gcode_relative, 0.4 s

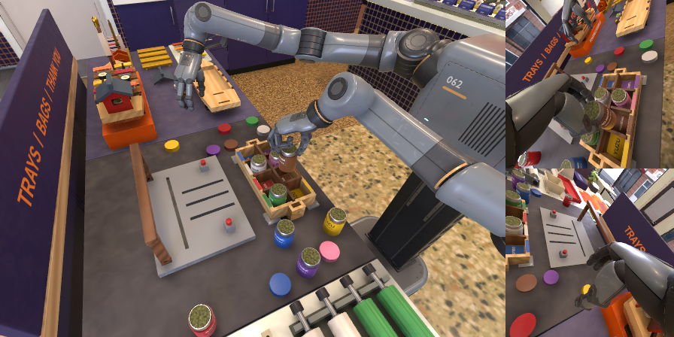R 654 -501 190, 0 1 -100, 72 70 1, 69, tips 17 4 124, 27 89 125, 6 89 124, -13 40 67. L 487 -188 168, 0 0 -100, -70 71 0, 37, tips 17 -18 123, 26 -73 125, 6 -71 125, -13 -42 59. Base. Camera 791 221 620, -30 -62 -73, -90 43 1

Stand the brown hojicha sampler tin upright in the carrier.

T1 G91 G1 X0.0 Y0.0 Z0.0 A0.0 B0.0 C0.0 S68.7
T2 G91 G1 X-11.8 Y-8.5 Z-26.6 A0.0 B0.0 C0.0 S22.5
T2 M100 (thumb) 0.3 -4.1 -1.5
T2 M100 (index) 0.0 2.1 -0.6
T2 M100 (middle) 0.0 1.0 -0.5
T2 M100 (ring) -0.1 -0.6 -2.0
